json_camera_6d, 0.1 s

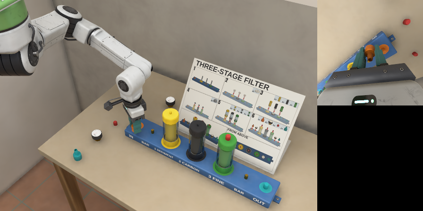R -88 81 1277, 4 74 68, -43 -60 67, 29. Base. Camera 1002, -3 -74 -68
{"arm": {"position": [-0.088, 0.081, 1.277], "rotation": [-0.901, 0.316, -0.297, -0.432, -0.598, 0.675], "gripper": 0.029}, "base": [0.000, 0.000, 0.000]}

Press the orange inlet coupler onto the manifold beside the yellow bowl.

{"arm": {"position": [-0.084, 0.046, 1.299], "rotation": [-0.901, 0.316, -0.297, -0.433, -0.599, 0.674], "gripper": 0.018}, "base": [0.000, 0.000, 0.000]}
